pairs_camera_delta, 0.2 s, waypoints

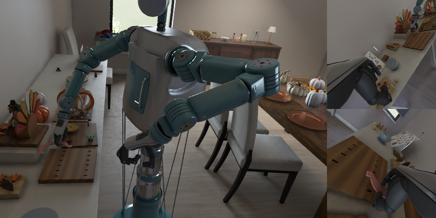R -548 187 1410, -14 88 46, -16 44 -88, 11, tips 17 28 106, 18 64 108, 6 45 65. L -80 170 772, -11 89 44, 99 13 -4, 20, tips 17 -22 106, 17 -71 108, 6 -44 74. Base. Camera 907, 11 -89 -43

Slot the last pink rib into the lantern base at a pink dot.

R: position x=+2 y=-17 z=-9 rotation rx=+0.0 ry=+0.1 rz=-0.1 grip=-4 thumb thumb_x=+0 thumb_y=+1 thumb_z=+0 index index_x=+1 index_y=-5 index_z=-2 middle middle_x=+0 middle_y=+0 middle_z=+0 | L: position x=+0 y=+0 z=+0 grip=-1 thumb thumb_x=+0 thumb_y=+1 thumb_z=+0 middle middle_x=+0 middle_y=+0 middle_z=-1
